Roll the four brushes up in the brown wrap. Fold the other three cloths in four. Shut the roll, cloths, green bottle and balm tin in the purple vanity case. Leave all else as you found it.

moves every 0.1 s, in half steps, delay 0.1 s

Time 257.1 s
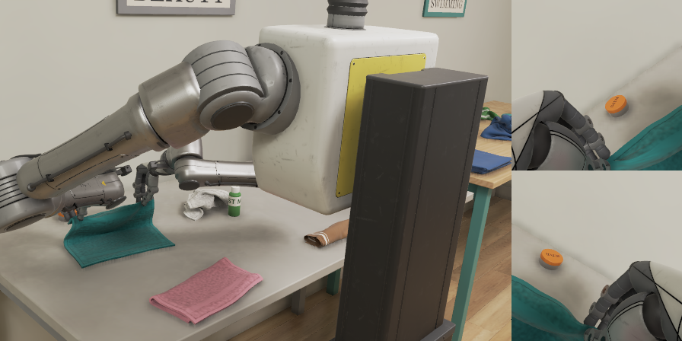C519 R435652611480597511437479574000t518548632i524564636m506561634r489558632e549619596 L400652582492597521565521427000t518454633i524439635m506438635r489444631e409596464

R530512466513500511500t501513494 L528512465511502512500t501484493
R529514468511498510500t501513494 L529514468511500510500t501484493
R526516471510498509500t501513495 L527516469511500510500t501484493
R523516476510500509500t501513495 L523516474510500508500t501484493
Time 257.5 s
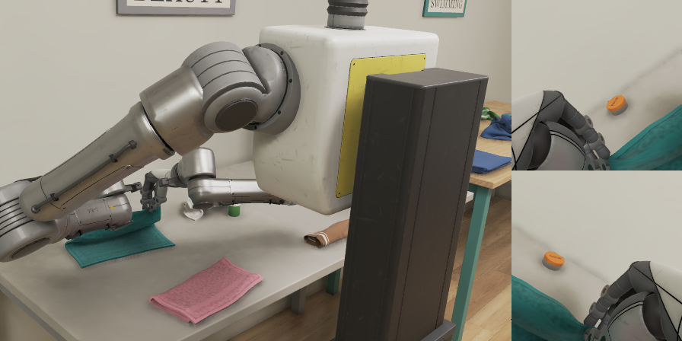C519 R440655604473594519438468572000t518548632i524564636m506561634r489558632e557625591 L405655575485594529563532429000t518454633i524439635m506438635r489444631e414604455

R517514480508500507500t501513495 L517514480508500507500t501484493
R513510487t501513495 L512510489t501484493
R506504494t501513495m500495498 Lt501484493e503502499
Rt501513495 L503500499t501484493
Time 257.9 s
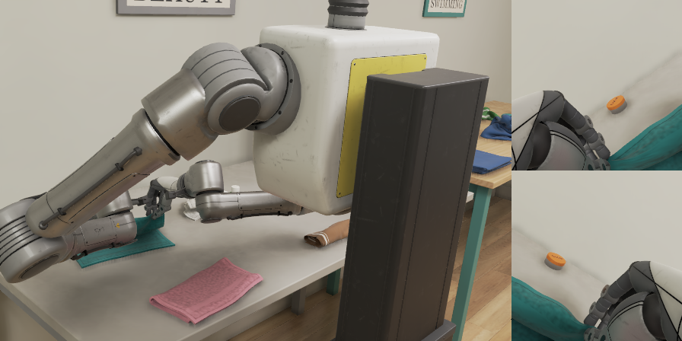C519 R442657601470593523439463570000t518548632i525564636m506562635r489558632e560627589 L407657572482593533562537430000t518454633i524439635m506438635r489444631e417607452

Rt501513494r500499500 Lt501484493
Rt501513494 Lt501484493
Rt501513495 Lt501484493
Rt501513495 Lt501484493
Rt501513495 Lt501484493
Rt501513494 Lt501484493
Rt501513494 Lt501484493
Rt501513494 Lt501484493
R503500499503500503500t501513495 L503500499503500503500t501484493
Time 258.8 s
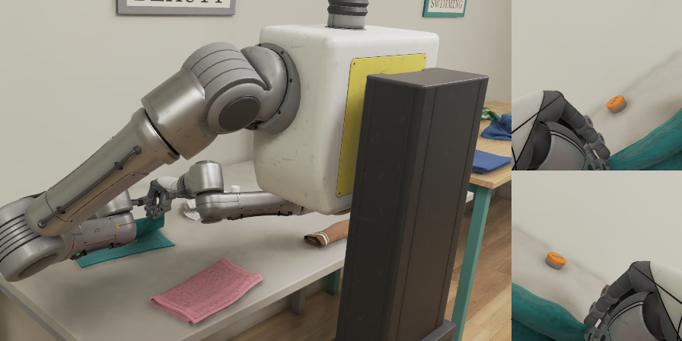C519 R442657601470593523439463570000t518548632i525564636m506562635r489557632e560627589 L407657572482593533562536430000t518454633i524439635m506438635r489444631e416607452

R504506495506502506500t501513495e501502498 L504504495506500506500t501484493
R503512490510502508500t501513495 L505510491510500509500t501484493
R504512489513500511500t501513494 L506516487511500512500t501484493
R504516489515500511500t501513494 L506518487512500514500t501484493
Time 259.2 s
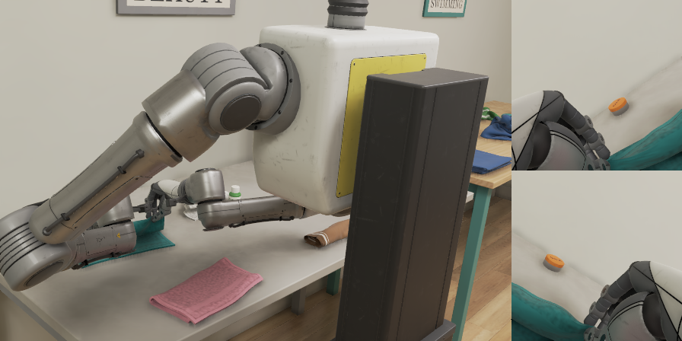C519 R442659600466589529442455568000t518548632i525564636m506562635r489557632e561628587 L407659571476589538559544433000t518454633i524439635m506438635r489444631e420611449

R503518490515502511500t501513495 L506518489512500514500t501484493
R503518490513502511500t501513495 L505518491513500513500t501484493
R502518492513500511500t501513495 L505518491513500513500t501484493
R502518494511500510500t501513495 L504518493513500513500t501484493
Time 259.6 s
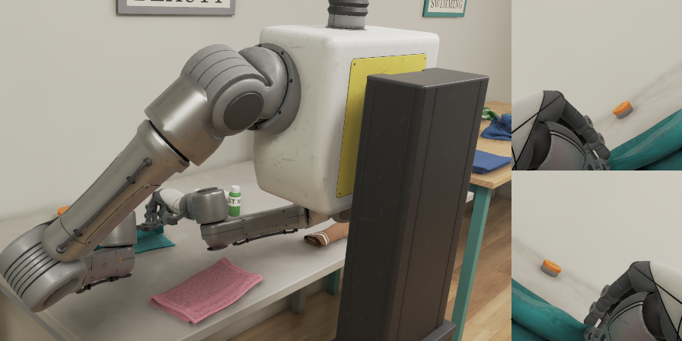C519 R442663599459583539446444563000t518549632i525564636m506562635r489557632e562630584 L407663569468583546554556437000t518454633i524439635m506438635r489444631e427617445

R504520495511500510500t501513495 L504518495511500510500t501484493
R504518495510500508500t501513495i498485495 L502516494510500509500t501484493
R503514497508500507500t501513495 L503514497508500507500t501484493
R501508496t501513494 L503508497505500504500t501484493
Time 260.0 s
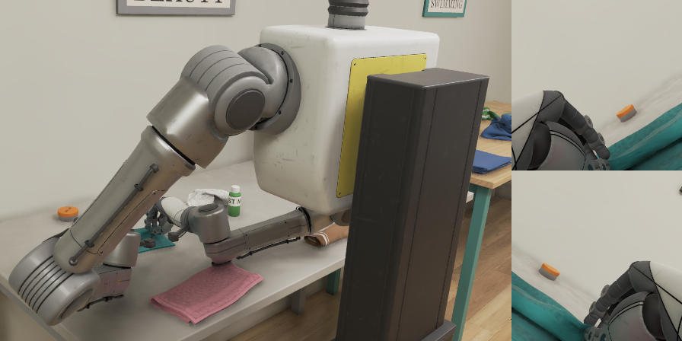C519 R442667598455577545450437559000t518549632i525565636m506562635r489557632e562631582 L407667569463577551550564441000t518454633i524439635m506438635r489444631e431620444

Rt501513494m500494497r500499500 Lt501484494
Rt501513494 Lt501484494
Rt501513494 L502498501t501484494
R502498501502500501500t501513494 Lt501486494i499508497
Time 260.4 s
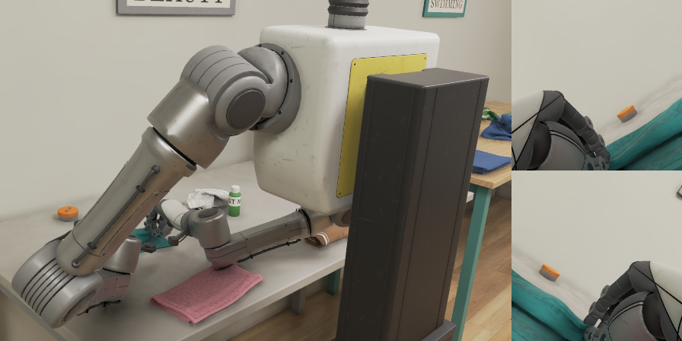C519 R442667598454577545450436558000t518549632i525564636m506562635r489556632e562631581 L407667568462577552550564442000t518452632i524442634m506439635r489444631e431620444

Rt501514494 Lt501486494r500501500
R502498501t501514494 Lt501486494i499509497
Rt501514494 Lt501486494
Rt501514494 Lt501486494m500507498
Rt501514494 Lt501486494
R503498497t501514494 Lt501486493
R506498494t501514494 L497500501t501485493i499509496m500507497
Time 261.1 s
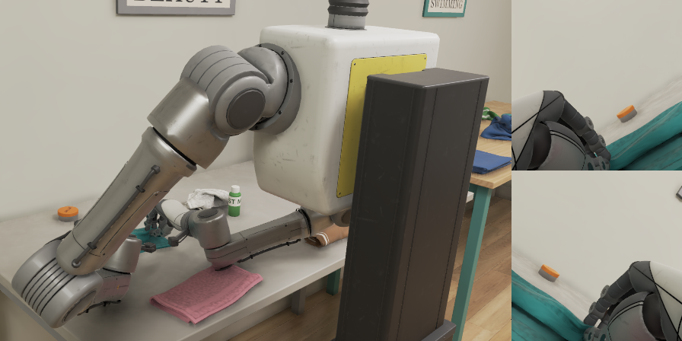C519 R442667598454576546450435558000t518549632i525564636m506562635r489556632e562631581 L408667569462577552550564442000t518452632i524443634m506439635r489445631e431620444

R507498492t501514494 L496498501t501485493r500501500
R507498492t501514494 L496498501t501485494e491494508
Rt501514494 L497498501t501485494
R503498497t501514494 Lt501485494i498508497
